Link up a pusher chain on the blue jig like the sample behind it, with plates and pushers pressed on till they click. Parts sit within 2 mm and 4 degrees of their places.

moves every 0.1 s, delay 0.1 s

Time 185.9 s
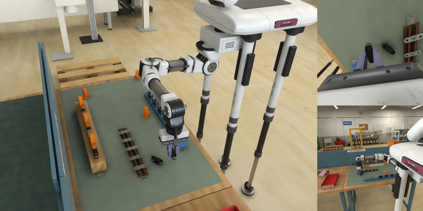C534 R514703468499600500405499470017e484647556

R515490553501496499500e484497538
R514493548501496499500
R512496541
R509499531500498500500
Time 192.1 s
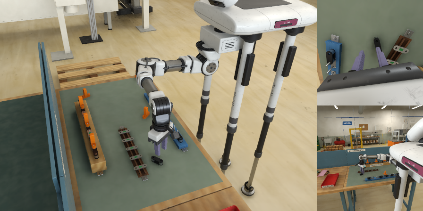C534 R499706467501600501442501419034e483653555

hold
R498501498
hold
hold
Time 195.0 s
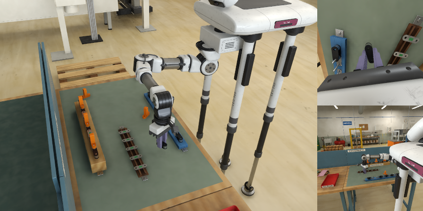C534 R503703483499600500428499430017e478649572

R520485557501523499500
R519493554501521500500
R517501548500517500500
R512507535500511499500
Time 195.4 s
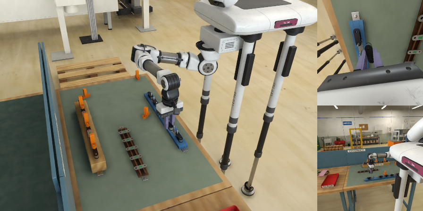C534 R512698506499600500410499456017e475646590

R508508523501506499500
R504506511501503499500
hold
hold
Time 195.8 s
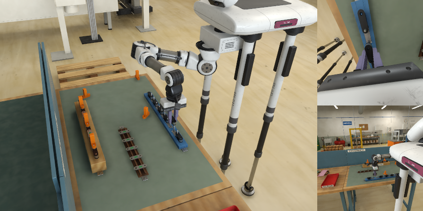C534 R515701514500600500407500463017e475646595

hold
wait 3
R500501500
R501503500
R501505500
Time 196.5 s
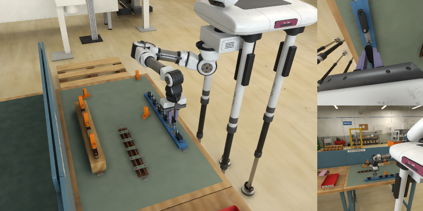C534 R515701514500600500407500463017e475647595

R500506500
R500506500
R500506500
R500505500
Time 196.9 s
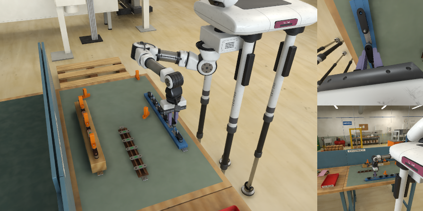C534 R515704514500600500407500463017e475648594

R500505500
R500506500
R500506500
R500506500
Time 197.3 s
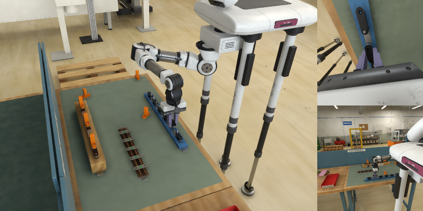C534 R515706514500600500407500463017e474649594

R500506500
R500506500
R500505500
R500505500
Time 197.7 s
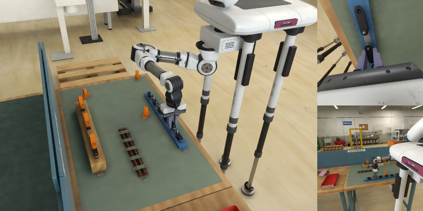C534 R515709514500600500407500463017e474650594

R500506500
R500506500
R500506500
R500504500
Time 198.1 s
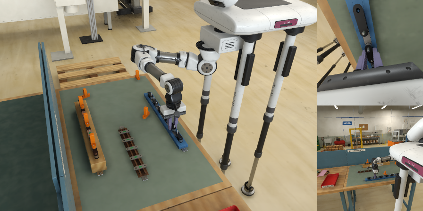C534 R515712514500600500407500463017e474651594

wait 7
R500501500500500500510
hold
hold
hold
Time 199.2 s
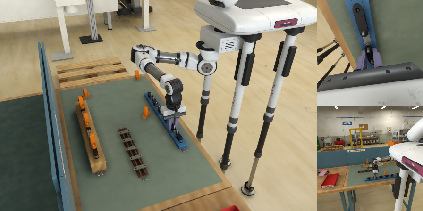C534 R515712514500600500407500463021e474651594

hold
hold
R499494500
R498484500500501500500
R493472500500504500500
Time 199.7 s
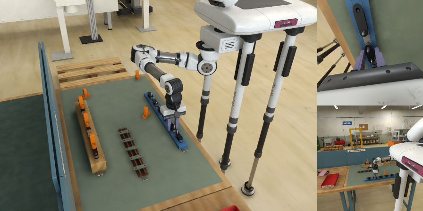C534 R515709514500600500407500464027e474650595

R484461499500508500500
R474464498500515500500
R466478496500522500500
R463493496500527500503
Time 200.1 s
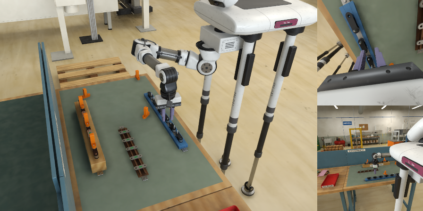C534 R505696513500600500401500483027e476643598

R465502497500529500500
R467505497500529500504e500501505
R469507497500529500500e500502503
R470508497500528500500e500501502
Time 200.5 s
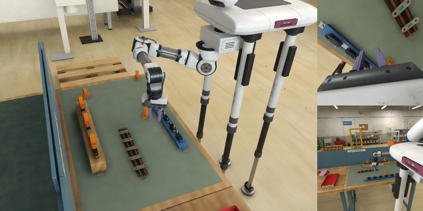C534 R491697512501600500403501525031e476643601

R471508497500528501500e500500501
R471508497500528501503
R470509497500529500500
R468509497500529500500
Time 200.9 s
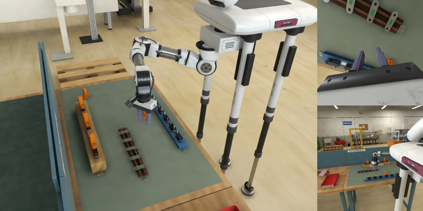C534 R478701511500600500422500562034e476643601

R467509497500528500500
R467509497500526500500
R467510497500524500500
R470509497500520501500
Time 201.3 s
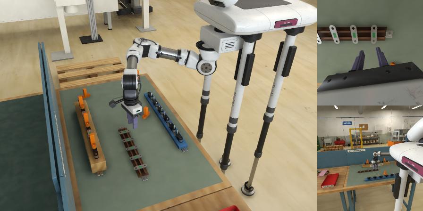C534 R464705510501600500451500587034e475644599

R476507498500514501500
R485504499500508500500
R493502499500503500500
hold
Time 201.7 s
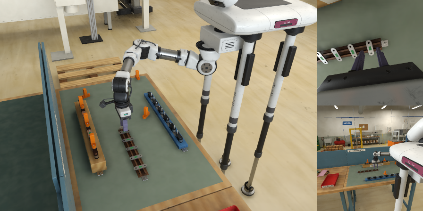C534 R457707510500600500464500593034e475646597

hold
hold
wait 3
R501507500
R501513500
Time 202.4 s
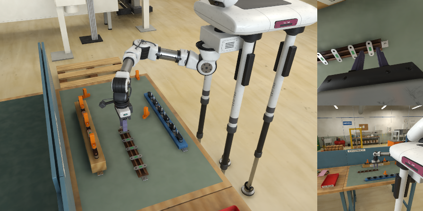C534 R457707510500600500463500593034e475646597

R501515500
R501512500
R501508501
R500504501
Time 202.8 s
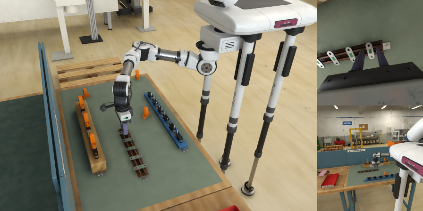C534 R458713510500600500463500593034e475648598

hold
R500501500500500500466
hold
hold
hold
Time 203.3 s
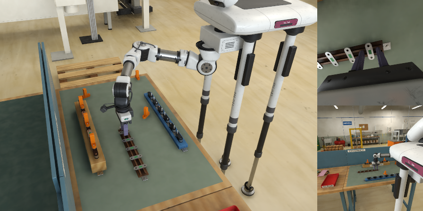C534 R458713510500600500463500593020e475648598

R500501499
hold
hold
hold
R503492507500498500500
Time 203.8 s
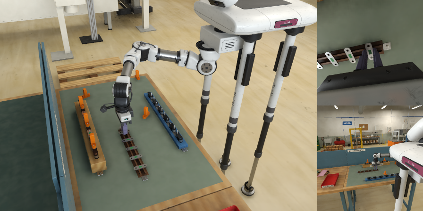C534 R458713510500600500463500593017e475648597

R507483515500494500500
R513475529500485500500
R519474541500478500500
R521479545500473500500
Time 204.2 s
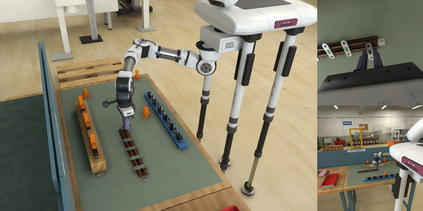C534 R462706518499600500450500587017e477643609

R521485544500470499500
R519490541501469499500
R518493539501469500500e511506538
R518495538500469500500
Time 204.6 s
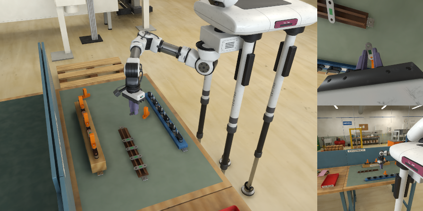C534 R470700536500600500419500558017e481643627

R517496537500469500500
R517497537501469500500
R518498538501470500500
R519500540501470499500
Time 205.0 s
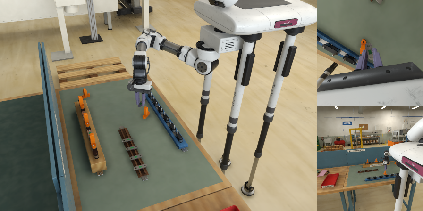C534 R478698551499600500402499517017e488647642

R520501542500470499500
R520504542500472500500
R519506541501476500500
R515506533501483500500
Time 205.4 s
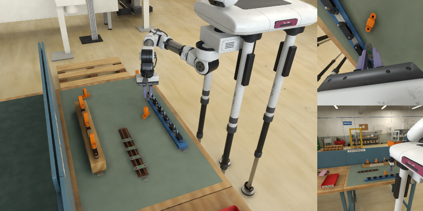C534 R485699566500600499402499481017e497652655

R510505522500490499500
R505503511500495499500
hold
hold
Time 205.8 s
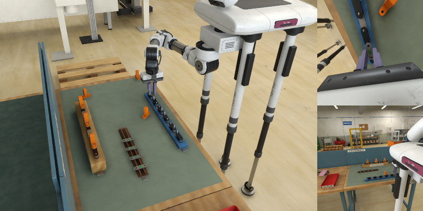C534 R490701576500600500407500463017e505656664

R500500500
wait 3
R501501500
R502503501
R502505501
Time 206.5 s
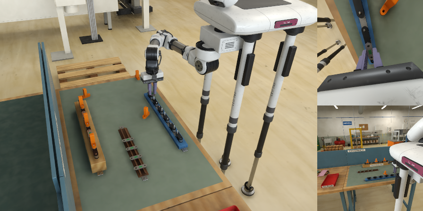C534 R491701577500600500407500463017e505656664

R501506501
R500506500
R500505500
R500505500
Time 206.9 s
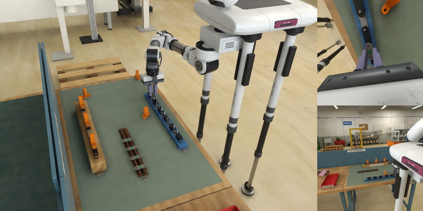C534 R491704577500600500407500463017e506658665

R500506500
R500506500
R500505500
R500504500
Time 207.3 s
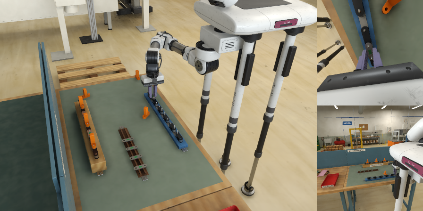C534 R491706577500600500407500463017e506659665

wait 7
R500502500
R500505500
R500507500
R500509500
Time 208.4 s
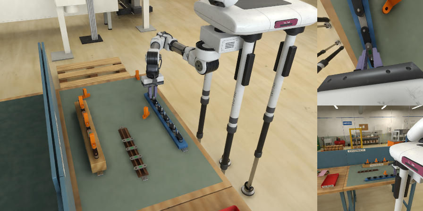C534 R491707577500600500407500463017e506659665

R500511500
R500513500
hold
hold
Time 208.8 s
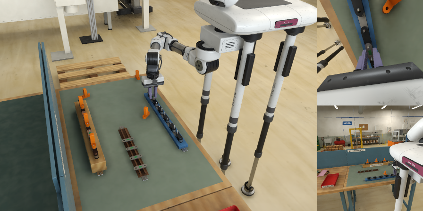C534 R491708577500600499407500463017e506660665

hold
R500505500
R500501500501500500510
hold
R500501500
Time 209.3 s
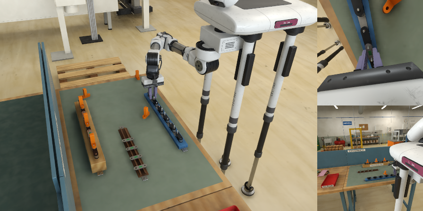C534 R491708577500600500407500463017e506659665

hold
hold
hold
R500498500
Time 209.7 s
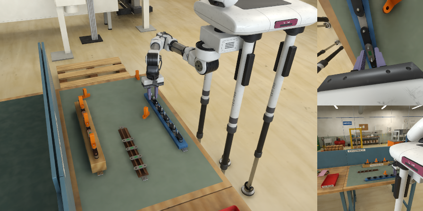C534 R491708577500600500407500463027e506659665

R500494500
R500490499
R501492499
hold
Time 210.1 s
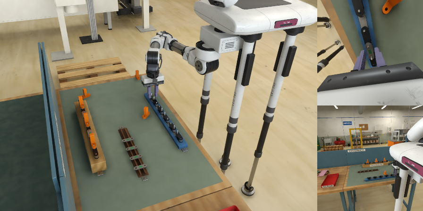C534 R491705577500600500407500463027e505658664

hold
R499500500500500500473
hold
R500500500
hold
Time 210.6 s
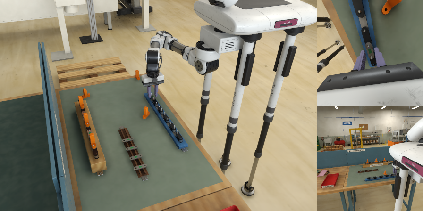C534 R491705577500600500407500463027e505658664

hold
hold
hold
hold
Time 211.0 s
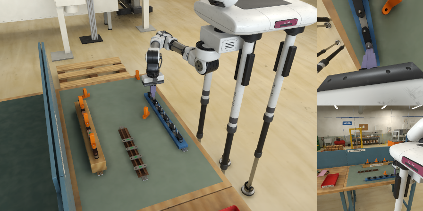C534 R491705577500600500407500463000e505658664

hold
R500504500
R500507500
R500509500
R500511500e500511502
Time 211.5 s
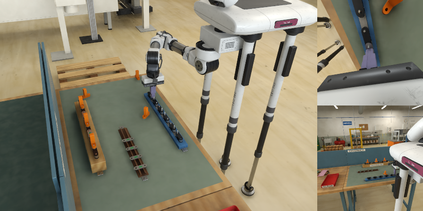C534 R491706577499600500407499463000e505658665

R500515500e500512502
R500517500
R500517500
hold
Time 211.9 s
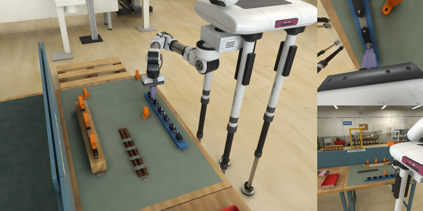C534 R491706576499600499407499463000e505660665

hold
R500512501
R500507501
R500503501
R500498500
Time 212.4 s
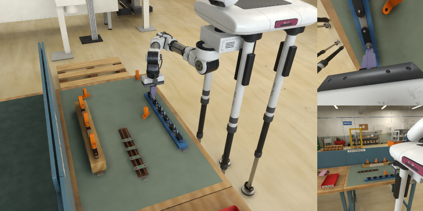C534 R491706576500600500407500463000e505660665

R499489496500499500500
R497479490500497500500
R492475476500491500500
R487476462500484500510
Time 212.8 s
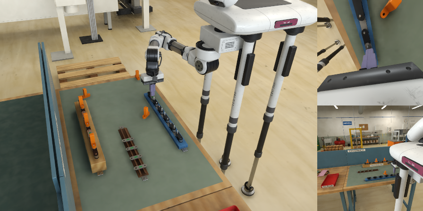C534 R490699572500600500409500458000e501655660

R484484452500478500507e466474454
R483492449500474500514e469476452
R484498450500471500500
R484500453500471500524
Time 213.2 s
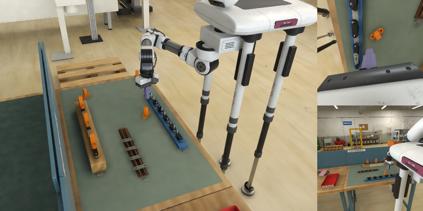C534 R483695554500600500426500433000e490648646

R485502456500471500500
R486503457500471500528
R486504457499471500500
R486505458499471500500
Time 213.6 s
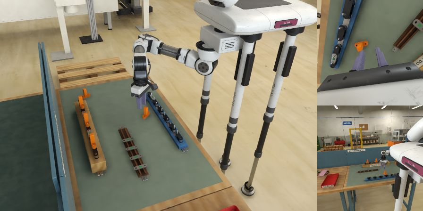C534 R476695533501600500465501406032e478650622

R485507457499471501500
R485508455500471501500
R484510452500471501500
R483512450499472500503
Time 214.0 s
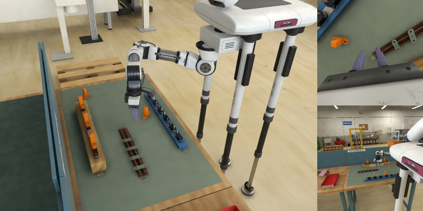C534 R471698517500600501501501400032e475652608

R484515453499477500500
R486517460500482501500
R490516471500488501500
R493513481499493500500
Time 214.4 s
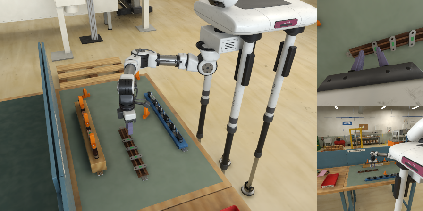C534 R464705498500600501534501406035e474656586

R497508491
hold
hold
hold
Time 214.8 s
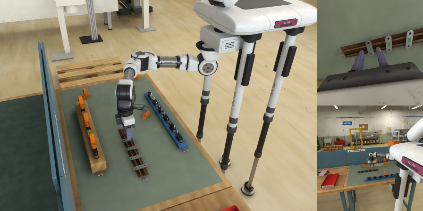C534 R463707496500600500536500407035e474657584

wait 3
R500506500
R500513500500499500500
R500515500
R500512500
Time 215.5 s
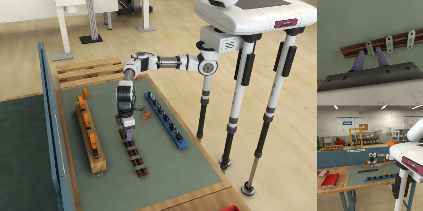C534 R463710496500600500537500407035e474659584

R500507500
R500504500
hold
hold
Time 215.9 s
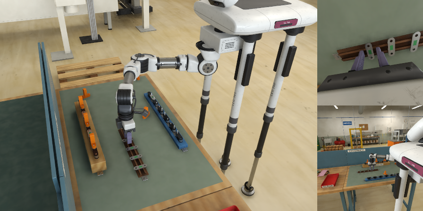C534 R463713496500600500537500407035e474660584

R500501500500500500465
hold
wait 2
R500501500500500500500
hold
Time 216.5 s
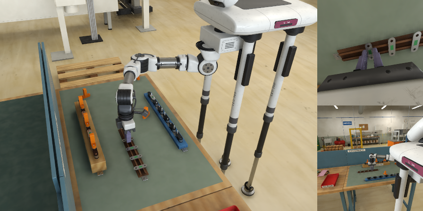C534 R463713496500600500537500407017e474660585

hold
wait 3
R504492507500503500500
R508484515500507500500
R515478529500515500500
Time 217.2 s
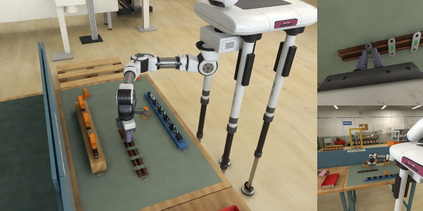C534 R464711497500600500534500406017e474658588

R521478539500523500500
R522482543500528500500
R522487541500530499500
R521491539501531499500
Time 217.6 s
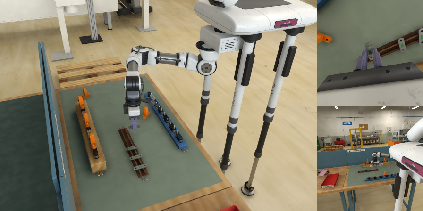C534 R472703513499600499501499400017e474653604

R520492537501531499500e505497534
R519493536500530499500e507496534
R518494535500530499500e509493536
R518494535500531500500e511491534
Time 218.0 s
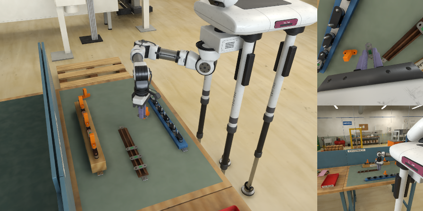C534 R481700528500600500459500409017e477651619

R519496536500531500500
R520499538500531500500
R521502539500530499500
R521507540501527499500
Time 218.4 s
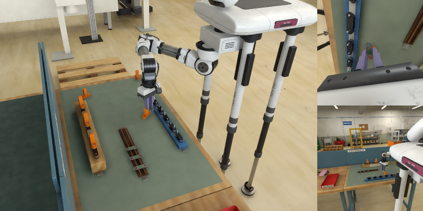C534 R488699541499600499427499432017e482649631

R520510538501523499500
R516511530500517500500
R511510520500510500500
R506506510
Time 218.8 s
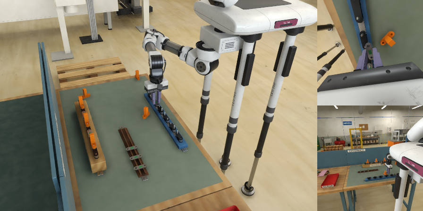C534 R497703557499600500408499461017e491649648

hold
R500500500500500500500
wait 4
R500501500
R500503501
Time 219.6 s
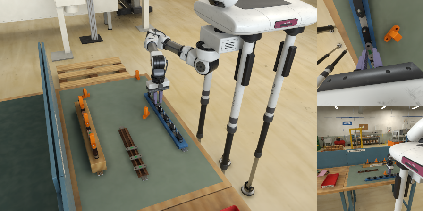C534 R498704559500600500407500463017e492649648

R500505501500501500500
R500505500
R500504500
R500504500
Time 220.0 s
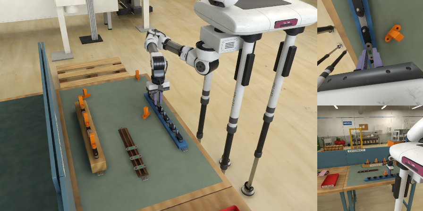C534 R498706559500600500407500464017e492650649

R500504500
hold
hold
hold
